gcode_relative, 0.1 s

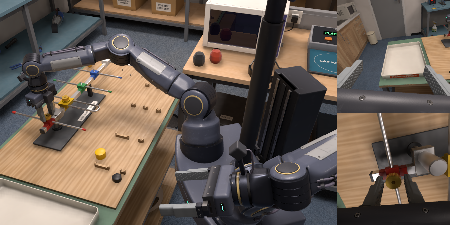R 594 -440 148, 0 0 -100, -67 -75 0, 37. L 295 255 421, 84 -44 -31, -52 -81 -27, 110. Base. Camera 435 667 972, -23 -75 -62, -96 28 1

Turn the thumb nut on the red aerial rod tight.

T1 G91 G1 X0.0 Y0.5 Z-0.8 A0.0 B0.1 C2.0 S14.8
